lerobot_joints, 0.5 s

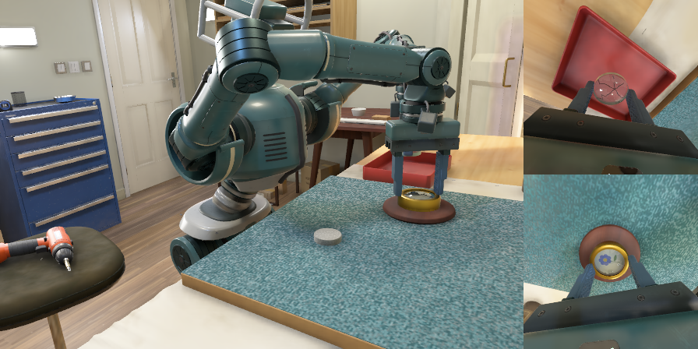R joints 127 21 -115 90 -56 81 -67, 459 -77 68, 0 0 -100, -81 -58 0, 60. L joints 144 49 -123 123 123 -83 82, 343 197 70, 0 0 -100, 35 -94 0, 58. Torso joints 263. Base. Camera 671 -759 314, -62 73 -30, 77 63 -6
{"right_j1.pos": 126.9, "right_j2.pos": 21.1, "right_j3.pos": -115.3, "right_j4.pos": 90.4, "right_j5.pos": -55.7, "right_j6.pos": 81.4, "right_j7.pos": -66.6, "right_grip.pos": 55, "left_j1.pos": 143.6, "left_j2.pos": 48.7, "left_j3.pos": -123.1, "left_j4.pos": 122.7, "left_j5.pos": 123.4, "left_j6.pos": -82.6, "left_j7.pos": 81.8, "left_grip.pos": 53, "t1.pos": 262.6, "forward.pos": 0.0, "left.pos": 0.0, "turn_left.pos": 0.0}

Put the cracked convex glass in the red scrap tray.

{"right_j1.pos": 127.3, "right_j2.pos": 21.0, "right_j3.pos": -114.7, "right_j4.pos": 89.7, "right_j5.pos": -55.1, "right_j6.pos": 82.8, "right_j7.pos": -66.9, "right_grip.pos": 55, "left_j1.pos": 143.7, "left_j2.pos": 48.7, "left_j3.pos": -123.0, "left_j4.pos": 122.6, "left_j5.pos": 123.5, "left_j6.pos": -82.7, "left_j7.pos": 81.8, "left_grip.pos": 49, "t1.pos": 262.6, "forward.pos": -0.2, "left.pos": 0.1, "turn_left.pos": 0.0}
